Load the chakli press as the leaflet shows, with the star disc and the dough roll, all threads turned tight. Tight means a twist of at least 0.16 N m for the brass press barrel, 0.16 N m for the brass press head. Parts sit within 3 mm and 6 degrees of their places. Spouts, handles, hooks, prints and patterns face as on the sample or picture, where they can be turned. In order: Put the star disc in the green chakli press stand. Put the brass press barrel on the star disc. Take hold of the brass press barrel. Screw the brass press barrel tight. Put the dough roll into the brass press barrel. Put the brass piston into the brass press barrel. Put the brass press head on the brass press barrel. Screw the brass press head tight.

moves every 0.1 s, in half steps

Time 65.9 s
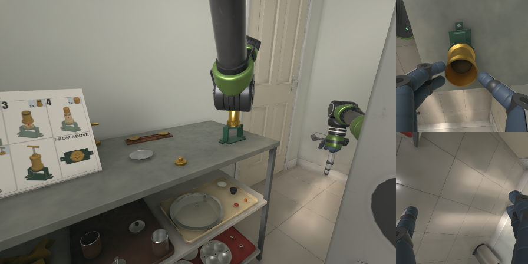C517 R647590438514589543534455583126t500425646i512574647m488574647e618530346 L545528461500600501458499591047t500532646i512469646m488468646e527510371

L497476496
L490460490t500496500i500504500m500504500
L467466466500490500500t500488500i500512500m500512500
L439490436500480500500
L414522410498470498500t500497499i500502500m500502500
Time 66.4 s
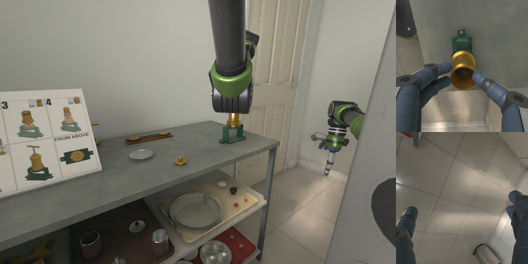C517 R647591438514589543534455583126t500425646i512574647m488574647e618530346 L539524456500600501453499588027t500522646i512478646m488478646e525511370

L401546397498466498500t500495498i500503499m500503499
L394560390498462500500t500498500i500501500m500501500
L393566386498462500500t500495499i500504499m500504499
L391568386498462500500m500503500
L393568386500462500500
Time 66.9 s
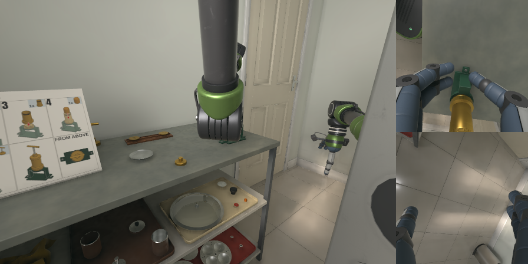C517 R647590438514589543534455582126t500425646i512574647m488574647e618530346 L519536434501600500432500574021t500518644i512481646m488480646e515523351

L391568386500462500500t500502501i500499501m500499501
L391568384498462502500t500499500i500501500m500501500
L391568384498462502500t500498500
L393568386498462500500t500501500i500500501m500501500
L400564393498464500500t500503501
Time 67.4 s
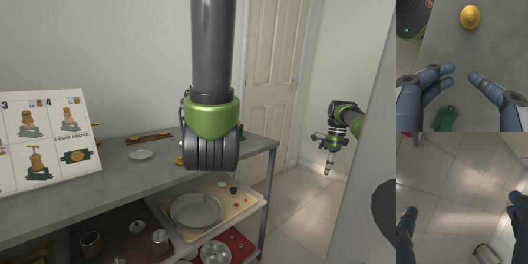C517 R647590438514589543534455582126t500425646i512574647m488574647e618530346 L498550412501600500416501554020t500518644i512481646m488481646e508530326

L408558401498466500500m500499501
L426546420500474502500
L446534441500480502500
L469520463
hold
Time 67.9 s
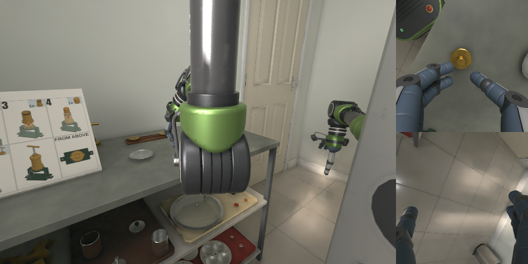C517 R647590438514589543534455582126t500425646i512574647m488574647e618530346 L486558399500600500408500540023t500521645i512480647m488480647e508530311

hold
L497502496
hold
hold
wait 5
L502514498500498500500
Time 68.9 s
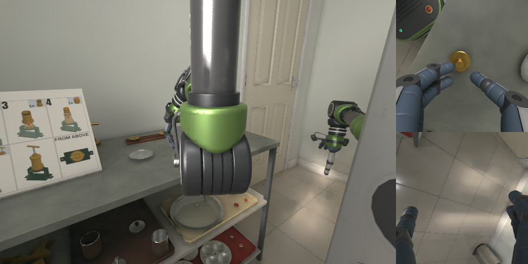C517 R647590438514589543534455582126t500425646i512574647m488574647e618530346 L485558399500600500408500540023t500521645i512480647m488480647e508530310

L503530495
L503546495
L503552495
L502546498
L502538498
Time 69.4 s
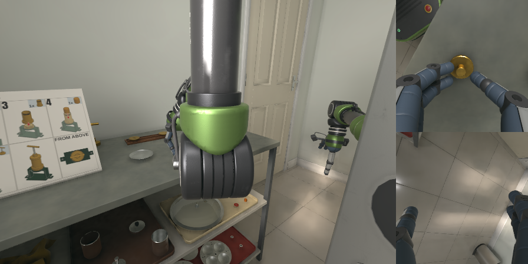C517 R647590438514589543534455582126t500425646i512574647m488574647e618530346 L486566398500600500408500539023t500521645i512480647m488480647e508530308

L500526498
Lt500496501i500505500m500505500
L500506498i500506500m500506500
Lt500495500i500506500m500506500
Lt500494500i500506500m500506500
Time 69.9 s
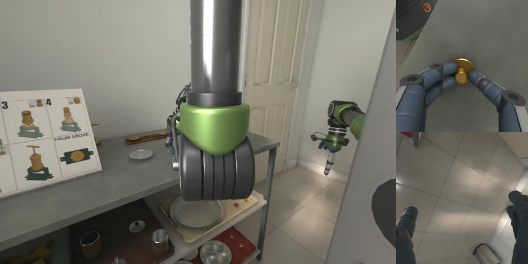C517 R647590438514589543534455582126t500425646i512574647m488574647e618530346 L486569398500600500408500539016t500518646i512485647m488485647e508530307

Lt500499499i500506499m500506499
Li500506500m500506500
Li500506500m500506500
Li500505500m500505500
Lt500499500i500502499m500501499
Lt500495498i500503498m500502498
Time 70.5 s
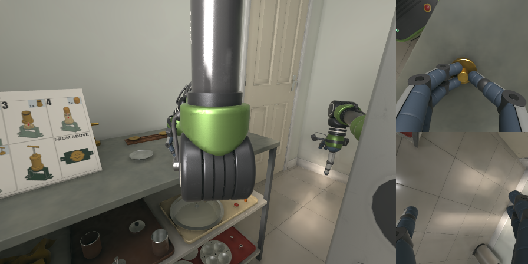C517 R647590438514589543534455582126t500425646i512574647m488574647e618530346 L486569398500600500408500539008t500517646i512492647m488492647e508530307

Lt500491497i500504497m500504497
Lt500491497i500506498m500506498
Li500506498
hold
Lm500505498
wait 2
L500480498
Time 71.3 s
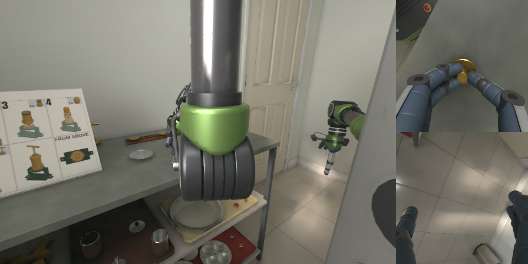C517 R647590438514589543534455582126t500425646i512574647m488574647e618530346 L486569398500600500408500539005t500515645i512492646m488493646e508530307

L505456503
L520428521500506500500
L541412543500512500500
L564408567500520500500
L581410586500524500500
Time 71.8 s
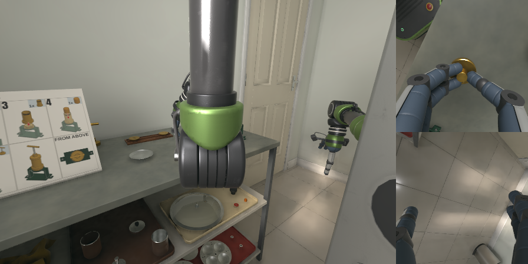C517 R647590438514589543534455582126t500425646i512574647m488574647e618530346 L492556405500600500411500545005t500515645i512492647m488493646e507530315

L594414598500528498500
L599414601500528498500
L601414603502530498500
L601416603502530498500
L601416603502530500500
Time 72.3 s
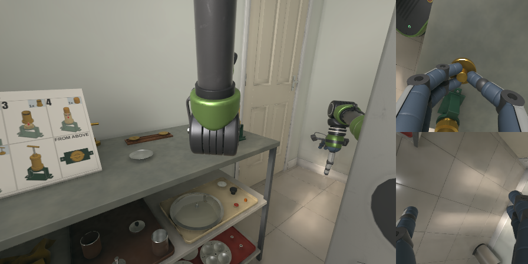C517 R647590438514589543534455583126t500425646i512574647m488574647e618530346 L511539426500600500421500562005t500515645i512492647m488493646e511527339

L601416603500530500500
L599416603502530500500
L599416603502530498500
L599416603502530498500
L599418601502528498500
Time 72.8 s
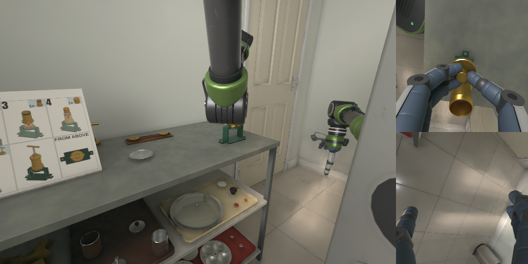C517 R647590438514589543534455583126t500425646i512574647m488574647e618530346 L531524447500600499436501577005t500515645i512492647m488493646e521516363

L594430596502528500500
L583450586502526500500
L561484562
L535512536502510500500
L515520513
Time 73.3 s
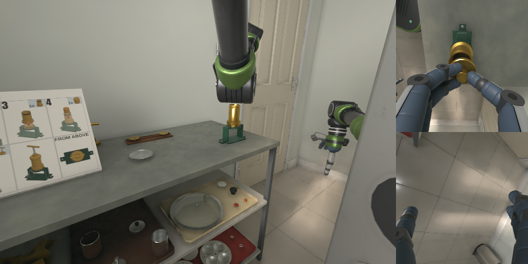C517 R647591438514589543534455583126t500425646i512574647m488574647e618530346 L544518462500600500446500584005t500515645i512492647m488493646e529505376

L503514504
hold
hold
hold
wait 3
L497496496
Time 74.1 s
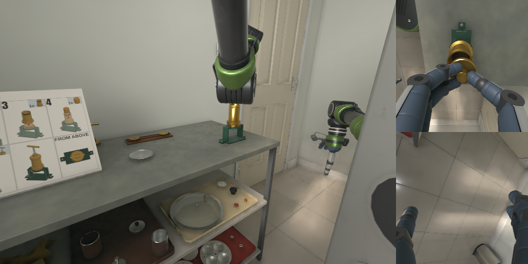C517 R647590438514589543534455583126t500425646i512574647m488574647e618530346 L545520462500600500447500585005t500515645i512492647m488493646e529505375

hold
L497496496
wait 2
L499514494
L502530491
L502542491
L501542494
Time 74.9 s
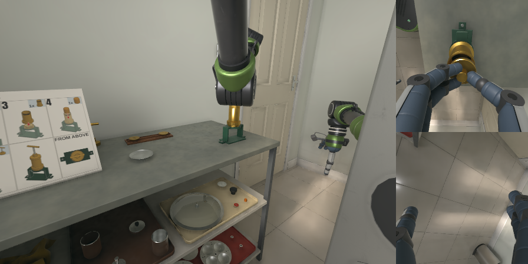C517 R647590438514589543534455583126t500425646i512574647m488574647e618530346 L545523461500600500447500585005t500515645i512492647m488493646e528507374

L499540496
L499536496t500495498i500505498m500503499
L499526496t500498499i500502499m500501499
Lt500501500i500499500m500499500
Lt500502500i500498500m500498500
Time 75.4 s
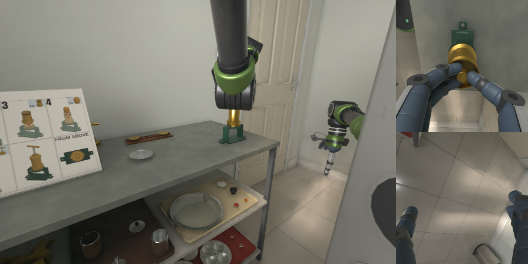C517 R647590438514589543534455583126t500425646i512574647m488574647e618530346 L545530461500600500447500585007t500515645i512491647m488492646e528509371

Lt500503500i500497500m500497500
Lt500503500
Lt500503500i500496500m500497500
Lt500504500
Lt500504501i500496501m500497501
Lt500505501i500495501m500496501
hold
Lt500505502i500494502
Lt500506502m500495501
Li500494502
Lt500507502i500493502
L497494496i500493503m500495502
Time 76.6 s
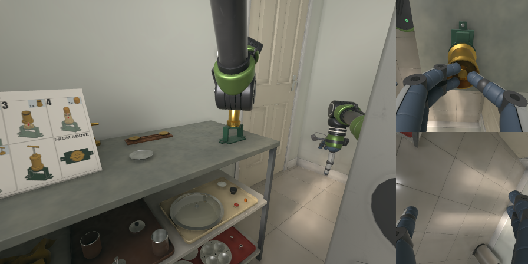C517 R647590438514589543534455583126t500425646i512574647m488574647e618530346 L545530461500600500447500585010t500516644i512490645m488490645e528509371

L497476496t500508502
L489456496t500513502i500485502m500487502
L454446492500496500500t500524502i500473501m500475501
L412454488500492500500t500513500i500483499m500482500
L371478486502486502500t500502499i500493499m500492499
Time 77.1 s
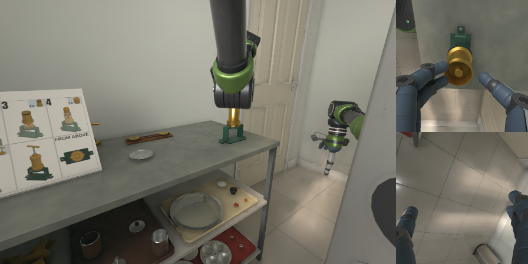C517 R647590438514589543534455582126t500425646i512574647m488574647e618530346 L540523460500600500445500584048t500535646i512469647m488471647e526508373

L346498482502484502500t500495499i500501499
L333512481502482502500m500502500
L329518479503482504500i500502500
L327520480503482504500
L327522478503482504500
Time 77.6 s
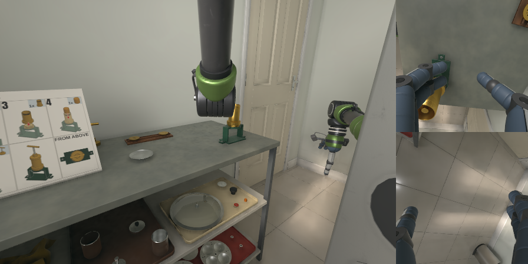C517 R647590438514589543534455583126t500425646i512574647m488574647e618530346 L508525457499600502436498577043t500531645i512471647m488471647e513514368

L325520478505480503500
L327522478505480503500
L327520480503480504500
L327522480503480506500
L327520480503480506500
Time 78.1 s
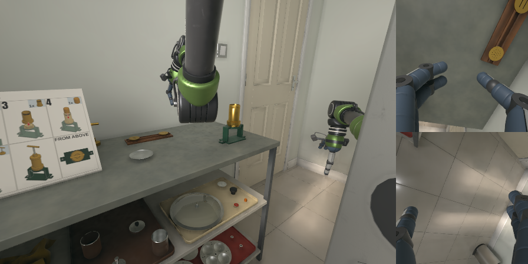C517 R647590438514589543534455582126t500425646i512574647m488574647e618530346 L474529453497600504426495568042t500531645i512471647m488471647e500516364

L327522480503482506500
L327520480503482504500
L327520478503484504500
L327520478503484504500
L327522478503486506500
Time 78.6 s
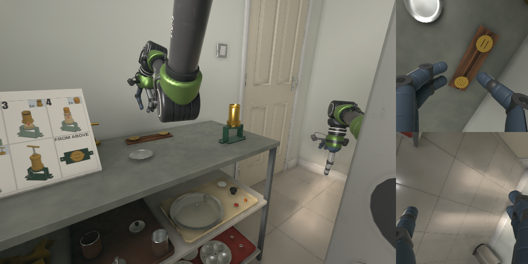C517 R647590438514589543534455582126t500425646i512574647m488574647e618530346 L440534450494600504419492558042t500531645i512471647m488471647e487514364

L327520480503486506500
L327520480503486506500
L327520480503488506500
L329520479503488506500
L337520480503490506500
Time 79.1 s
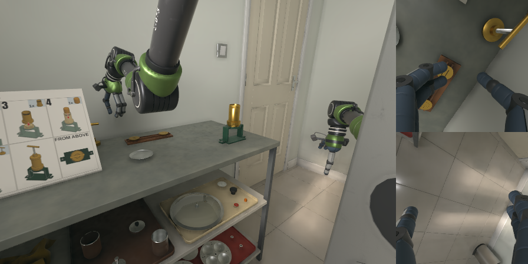C517 R647590438514589543534455582126t500425646i512574647m488574647e618530346 L406538446491599505414489551042t500531645i512471647m488471647e473508365

L352516481503490506500
L381514484
L412508488503494504500
L448504494
hold
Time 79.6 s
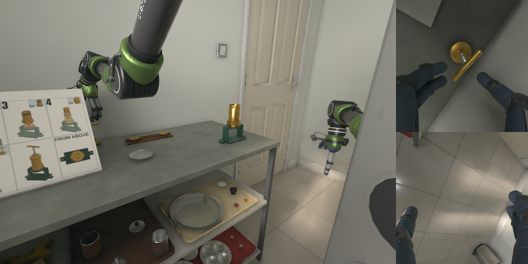C517 R647590438514589543534455582126t500425646i512574647m488574647e618530346 L382541443488599506412487546042t500531645i512471647m488471647e461500367

hold
hold
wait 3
L504498499
L506498499
hold
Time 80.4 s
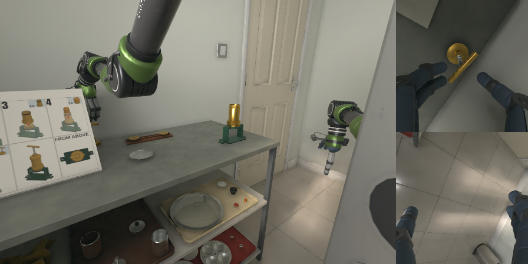C517 R647590438514589543534455582126t500425646i512574647m488574647e618530346 L381542443488599506412486546042t500531645i512471647m488471647e461499367

hold
hold
L500518500
L498540502502498500500
L496570503
